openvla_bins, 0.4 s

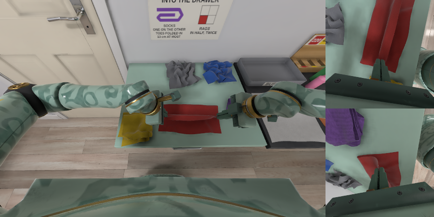R 235 30 500, -34 25 91, -7 95 -29, 2. L 7 22 505, 34 25 91, 1 96 -27, 1. Base. Head 0 60. Camera 1271, 0 -50 -87

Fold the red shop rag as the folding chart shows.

127 141 138 128 128 128 2 127 140 139 128 128 128 1 128 128 128 128 128
